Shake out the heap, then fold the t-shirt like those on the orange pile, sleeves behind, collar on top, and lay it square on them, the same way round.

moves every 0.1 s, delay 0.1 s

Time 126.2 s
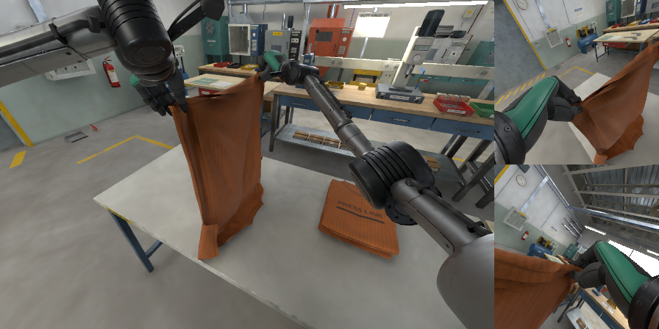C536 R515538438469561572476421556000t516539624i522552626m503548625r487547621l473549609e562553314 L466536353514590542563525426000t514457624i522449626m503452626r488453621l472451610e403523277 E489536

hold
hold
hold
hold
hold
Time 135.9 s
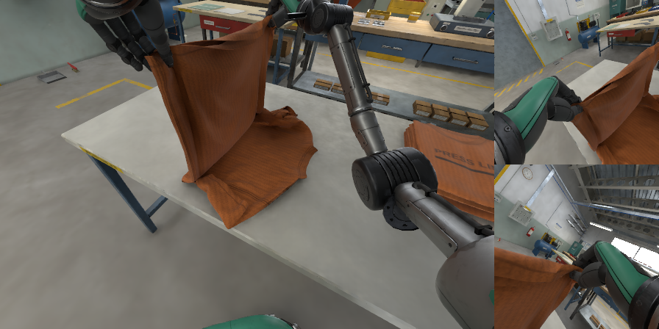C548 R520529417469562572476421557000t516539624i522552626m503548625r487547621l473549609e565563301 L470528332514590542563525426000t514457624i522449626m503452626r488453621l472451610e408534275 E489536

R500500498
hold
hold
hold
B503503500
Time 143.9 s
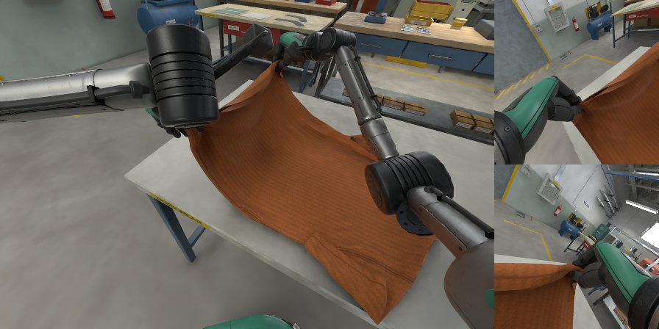C547 R529559415476585547461447576000t516539624i522552626m503548625r487547621l473549609e571564300 L479558329509593536567521429000t514457624i522449626m503452626r488453621l472451610e409529276 E489536

R502511497498499499500 L503511497498500501500e502497501
R504517497496499498500 L504518497497499501500e504492502
R505519497495498497500 L505520496497499501500e507492503
R505522496495498497500 L505522495497499501500e507492503
R504522496495498497500 L505522495497499501500e508490503
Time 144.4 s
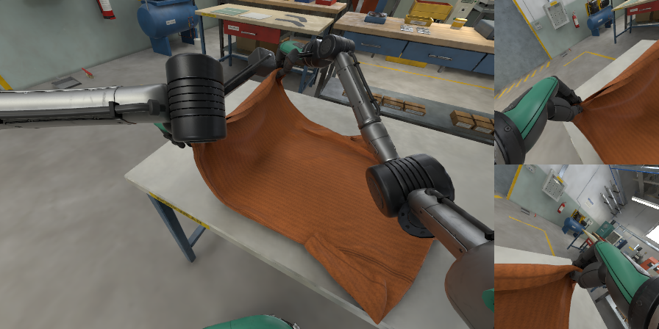C547 R530567413478588542458453577000t516539624i522552626m503548625r487547621l473549609e572566299 L480566328508594532567519429000t514457624i522449626m503452626r488453621l472451610e411527277 E489536

R504522496495498497500 L505522496496499501500e509492504
R504521496495498497500 L505522495496499502500e509499505
R505522496495498497500 L505522495496499501500e508506505
R504521496495498498500 L504521496496499501500
R503518496496499498500 L504518497
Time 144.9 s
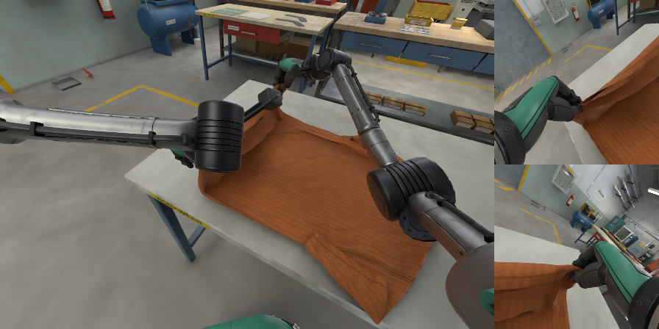C547 R533579411481593533453462580000t516539624i522552626m503548625r487547621l473549609e573567298 L483579325505596526569516429000t514457624i522449626m503452626r488453621l472451610e416527279 E489536

R502512498497499498500 L503513497498500501500
R502505499 L501506498
hold
hold
hold
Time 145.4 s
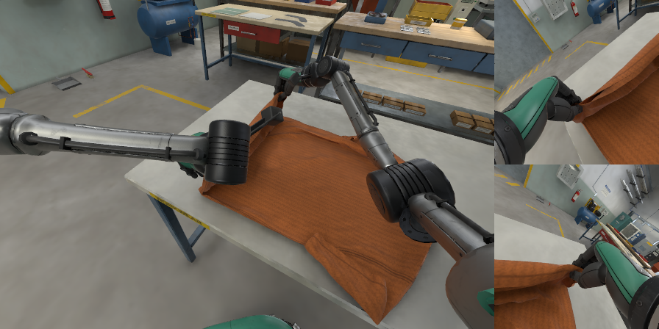C547 R534584410483594529451466580000t516539624i522552626m503548625r487547621l473549609e573567298 L483583324504597524569515429000t514457624i522449626m503452626r488453621l472451610e417529280 E489536

hold
hold
R499500500
hold
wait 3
B502502500
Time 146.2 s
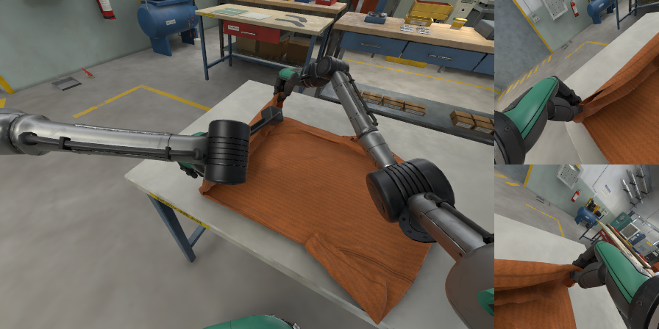C547 R533584410483594529451466581000t516539624i522552626m503548625r487547621l473549609e573567298 L483583324504597524569515429000t514457624i522449626m503452626r488453621l472451610e417529280 E489536

B508508500
B517515499
B524522498
B528526498
B529527498
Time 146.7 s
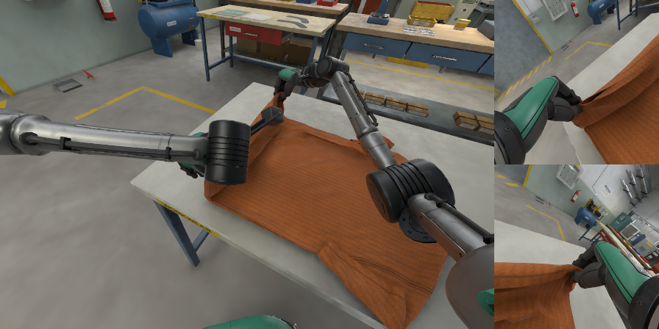C547 R534584410483594529451466581000t516539624i522552626m503548625r487547621l473549609e573567298 L483583324504597524569515429000t514457624i522449626m503452626r488453621l472451610e417529280 E489536

B527524498
B522519498
B514512499
hold
hold
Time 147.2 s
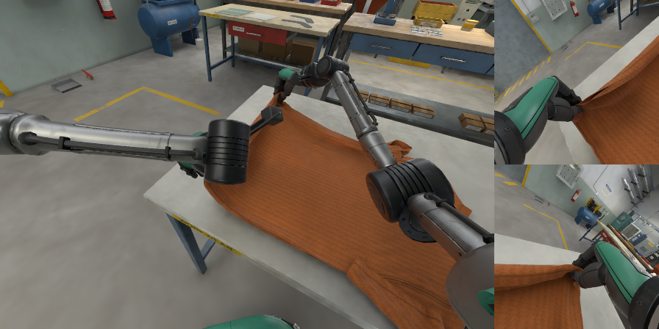C548 R534584410483594529451467581000t516539624i522552626m503548625r487547621l473549609e573567297 L484583324504597524569515429000t514457624i522449626m503452626r488453621l472451610e417529279 E489536

R502497498
hold
hold
hold
hold
